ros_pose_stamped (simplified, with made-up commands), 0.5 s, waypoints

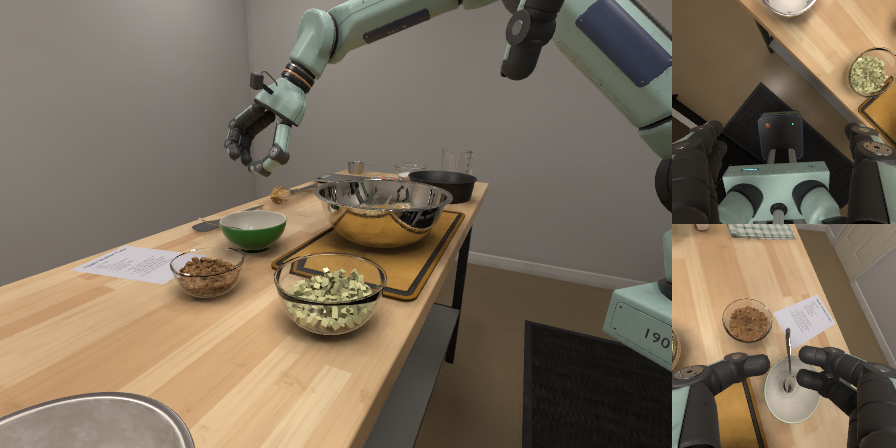R 704 -629 204, 55 -2 -83, 37 -89 26, 31, tips 0 -28 159, 15 26 160, -15 26 160. L 528 -60 360, 0 0 -100, 0 -100 0, 152, tips 0 92 177, 15 -91 178, -15 -91 178. Camera 764 101 320, -30 -90 -31, -95 32 1
right_pose: {position: {x: 0.7040, y: -0.6288, z: 0.2044}, orientation: {x: 0.932, y: 0.219, z: 0.280, w: 0.075}}
right_gripper: {position: 0.0315}
right_thumb: {thumb_x: 0.0000, thumb_y: -0.0279, thumb_z: 0.1586}
right_index: {index_x: 0.0152, index_y: 0.0261, index_z: 0.1603}
right_middle: {middle_x: -0.0152, middle_y: 0.0261, middle_z: 0.1598}
left_pose: {position: {x: 0.5281, y: -0.0602, z: 0.3599}, orientation: {x: 1.000, y: 0.000, z: -0.001, w: 0.001}}
left_gripper: {position: 0.1523}
left_thumb: {thumb_x: 0.0000, thumb_y: 0.0921, thumb_z: 0.1765}
left_index: {index_x: 0.0152, index_y: -0.0906, index_z: 0.1780}
left_middle: {middle_x: -0.0152, middle_y: -0.0906, middle_z: 0.1780}

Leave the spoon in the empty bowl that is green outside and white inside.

right_pose: {position: {x: 0.7011, y: -0.6267, z: 0.2113}, orientation: {x: 0.933, y: 0.219, z: 0.277, w: 0.072}}
right_gripper: {position: 0.0317}
right_thumb: {thumb_x: 0.0000, thumb_y: -0.0276, thumb_z: 0.1584}
right_index: {index_x: 0.0152, index_y: 0.0262, index_z: 0.1602}
right_middle: {middle_x: -0.0152, middle_y: 0.0262, middle_z: 0.1597}
left_pose: {position: {x: 0.5284, y: -0.0605, z: 0.3598}, orientation: {x: 1.000, y: 0.000, z: 0.000, w: 0.001}}
